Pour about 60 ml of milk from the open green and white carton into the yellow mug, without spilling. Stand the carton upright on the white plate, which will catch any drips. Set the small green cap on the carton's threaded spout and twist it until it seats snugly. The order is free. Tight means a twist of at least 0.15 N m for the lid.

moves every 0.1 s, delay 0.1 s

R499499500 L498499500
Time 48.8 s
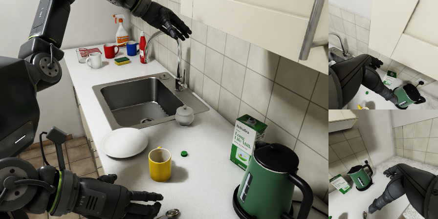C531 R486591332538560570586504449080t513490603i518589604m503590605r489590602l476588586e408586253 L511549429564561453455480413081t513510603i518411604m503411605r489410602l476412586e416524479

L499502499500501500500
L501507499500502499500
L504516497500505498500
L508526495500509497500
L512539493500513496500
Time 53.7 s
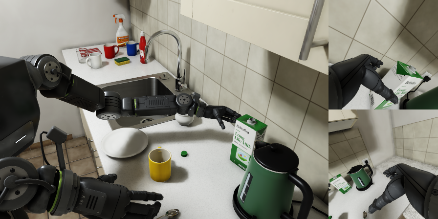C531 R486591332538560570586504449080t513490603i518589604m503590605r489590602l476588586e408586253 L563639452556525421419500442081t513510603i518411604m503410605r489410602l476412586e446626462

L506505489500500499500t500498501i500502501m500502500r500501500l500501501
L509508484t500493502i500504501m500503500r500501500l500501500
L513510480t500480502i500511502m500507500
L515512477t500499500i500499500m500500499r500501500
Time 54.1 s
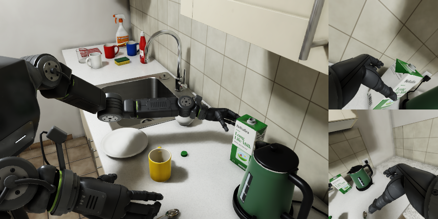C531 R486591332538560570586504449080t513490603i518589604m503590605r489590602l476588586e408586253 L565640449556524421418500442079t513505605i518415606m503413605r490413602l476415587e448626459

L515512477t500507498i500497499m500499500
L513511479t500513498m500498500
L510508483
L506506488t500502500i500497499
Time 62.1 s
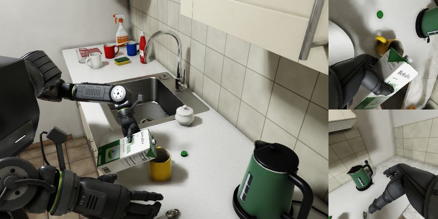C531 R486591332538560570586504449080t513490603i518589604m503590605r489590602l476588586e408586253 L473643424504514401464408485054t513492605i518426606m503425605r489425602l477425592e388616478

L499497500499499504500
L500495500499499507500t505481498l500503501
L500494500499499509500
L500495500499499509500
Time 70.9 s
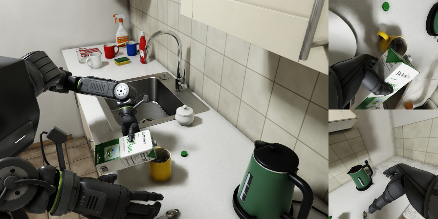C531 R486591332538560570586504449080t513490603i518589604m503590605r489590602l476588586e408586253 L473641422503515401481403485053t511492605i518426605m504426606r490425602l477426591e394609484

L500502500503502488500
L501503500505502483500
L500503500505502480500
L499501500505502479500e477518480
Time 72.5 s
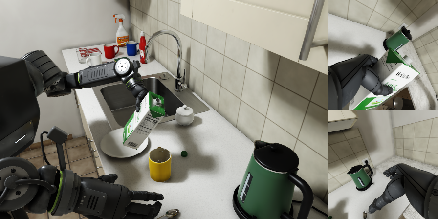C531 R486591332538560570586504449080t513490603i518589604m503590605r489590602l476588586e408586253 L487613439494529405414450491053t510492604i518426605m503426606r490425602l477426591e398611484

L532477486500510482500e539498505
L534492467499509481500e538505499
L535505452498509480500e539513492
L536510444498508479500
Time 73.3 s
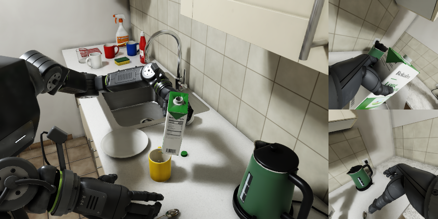C531 R486591332538560570586504449080t513490603i518589604m503590605r489590602l476588586e408586253 L511610415485532406401493513053t511492605i518426605m503426606r490425602l477426592e427617479

L525538455500508492500
L520547460501508498500
L516553466501507501500
L512552472501507503500t501475496l501503501
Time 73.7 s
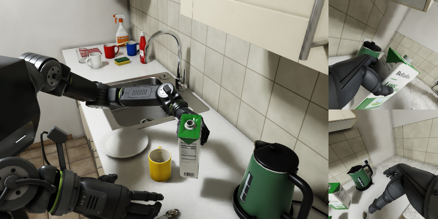C531 R486591332538560570586504449080t513490603i518589604m503590605r489590602l476588586e408586253 L520621403480533408402502522053t511492604i518427605m503426606r490426602l477427591e435622472

L507546481
L503537490499503502500
L500526498498501501500l501501500
L499517503496500501500
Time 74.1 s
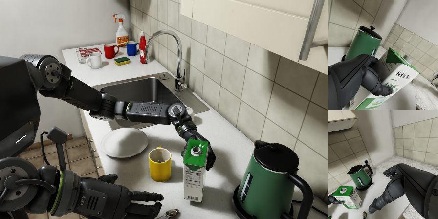C531 R486591332538560570586504449080t513490603i518589604m503590605r489590602l476588586e407586253 L523637396473532409404499528053t510493604i518427605m503427606r490426602l477427592e441628462

L500511507494499502500
L501509509492499503500
L502507511490500503500
L502506511489500503500
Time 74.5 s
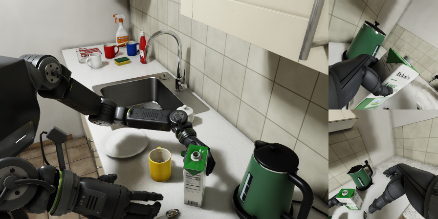C531 R486591332538560570586504449080t513490603i518589604m503590605r489590602l476588586e407586253 L524643398473524407404499528053t510493604i518427605m503427606r490426602l477426591e440631458

L502505510491500502500i500513499l499502501
L501504507494500502500
L500502503497500501500
hold
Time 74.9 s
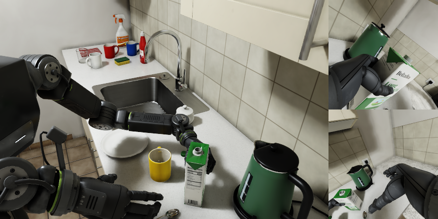C531 R486591332538560570586504449080t513490603i518589604m503590605r489590602l476588586e407586253 L525644401472514405404499528053t511493604i518427605m503427606r490426602l477427592e441633455

Lt499474496l501500500
hold
hold
hold
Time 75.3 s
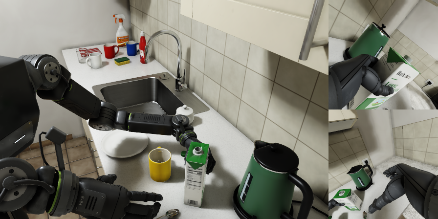C531 R485591332538560570586504449080t513490603i518589604m503590605r489590602l476588586e407586253 L525644401472513405404499528053t511493604i518427605m503427606r490426602l477426592e441633455

hold
L499501501500500499500t499480498i500510500m500507499
Lt499493500i500503500m500502500r500501500
Lt500501500i500499500m500499500r500499500l500499500
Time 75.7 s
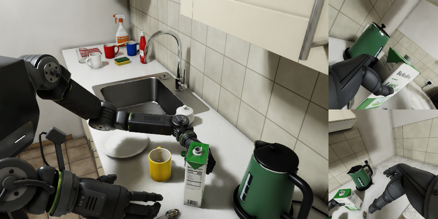C531 R485591332538560570586504449080t513490603i518589604m503590605r489590602l476588586e407586253 L525644401472513405404500528054t512493604i518427605m503427606r490426602l477426592e441633455

Li500499500m500499500r500498500
Lt499501500i500498500m500498500r500497500l500498500
Lt499501500i500498500m500498500r500497500l500497499
Lt500505500i500495500m500495500r500495500l500495498
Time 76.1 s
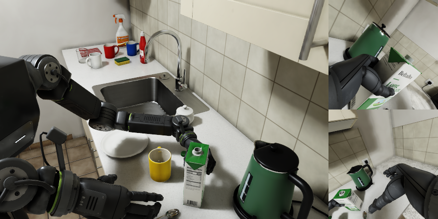C531 R486591332538560570586504449080t513490603i518589604m503590605r489590602l476588586e408586253 L525645401472513405404500528059t512497604i518425605m504425606r490424602l478425592e441633455

Lt500511499i499490500m500490499r500490500l499491496
Li499493500r500492500l499493497
Lt501505500i499496500m500495500r500496500
Lm500499500
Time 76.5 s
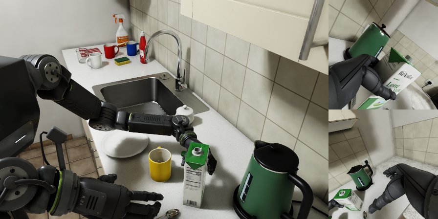C531 R486591332538560570586504449080t513490603i518589604m503590605r489590602l476588586e408586253 L525645401472513405404500528078t512507604i518416605m504415605r490415602l477418589e441633455

hold
R499500501
R502501504500498499500 L500497503
R507502509501496499500 L501495507
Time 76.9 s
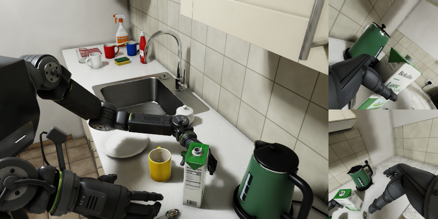C531 R486591332538560570586504450080t513490603i518589604m503590605r489590602l476588586e408586253 L525645401472513405404500528079t513506604i517415605m504415605r490415602l477416588e441633455

R515505517502492498500 L504492515
R523509525504489497500 L506490522
R532514534505486495500 L507488529502500500500
R537517540506485494500 L507487532503499500500
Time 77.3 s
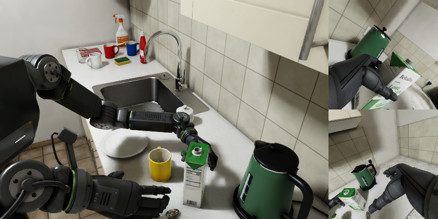C531 R490593337534558574590503456080t513490603i518589604m503590605r489590602l476588586e412588255 L526643405472513405404500528079t513506604i517415605m504415605r490415602l477416588e442631456

R539522542508485493500e530520528 L506489531507498499500
R539526542510487493500 L503492527511498499500
R537532539511490493500 L500496522516497498500
R534537537512493493500 L498499519520496498500e493481527
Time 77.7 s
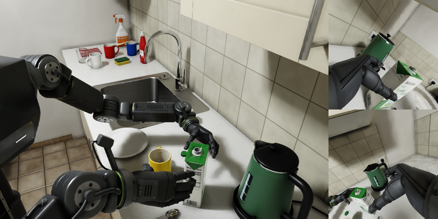C531 R505601353522548585597500475080t513490603i518589604m503590605r489590602l476588586e424597267 L529640417474522406403498526079t513506604i517415605m504415605r490415602l477416588e443626463

R529543536512496494500 L496501517522495498500
R525547535511499495500 L495502516523495498500
R520551534511501497500 L494503515523495498500
R515552533510503499500 L493503516523494498500
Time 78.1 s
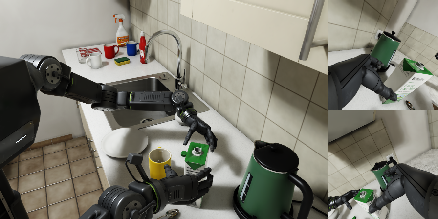C531 R515615366520535591598497480080t513490603i518589604m503590605r489590602l476588586e428610281 L528641423480546413402494519079t513506604i517415605m504415605r490415602l477416588e439619473

R510550530508504500500 L492503516523494498500
R505545527507504501500 L490503517522494498500
R502534520505504501500 L488503516522494498500
R500524513 L488503517522494498500
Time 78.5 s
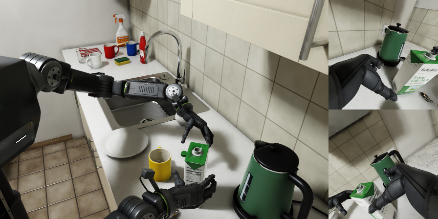C531 R519631376523526594597499476080t513490603i518589604m503590605r489590602l476588586e426622295 L526643430487567427401492510079t513506604i517415605m504415605r490415602l477416588e435610482

R500512507502502500500 L488503516522494498500
L488503516523494498500
L489504515523494498500
L490504514523495498500
